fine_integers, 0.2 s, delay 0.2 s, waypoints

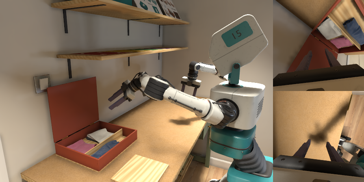R 416 -207 171, 17 3 -99, -97 -16 -17, 70. L 657 319 233, 71 34 -62, -68 58 -46, 59. Base. Camera -179 1092 596, 62 -75 -25, -77 -63 -1
41600,-20711,17100,-22922,19460,-1714,7043,65684,31947,23311,-11369,19324,-949,5871,0,0,0

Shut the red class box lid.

41592,-20624,17056,-22929,19494,-1720,7043,67908,29515,26300,-9217,18401,856,5471,4,12,11
